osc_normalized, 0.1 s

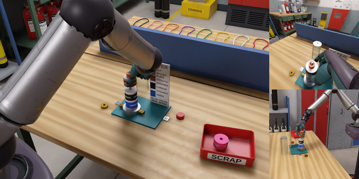R 607 105 162, -17 47 -86, 94 34 0, 26, tips 15 18 124, 15 73 125, 6 45 63, -10 42 57, -22 42 52. Base. Camera -23 -532 762, 58 57 -59, 68 -73 -5

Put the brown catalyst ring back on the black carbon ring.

[0.000, -0.001, -0.029, 0.000, 0.000, 0.000, 0.77, 0.000, 0.000, 0.000, 0.000, 0.000, 0.000, 0.000, 0.000, 0.000, 0.000, 0.000, 0.000, 0.000, 0.000, 0.000, 0.000, 0.000, 0.000]
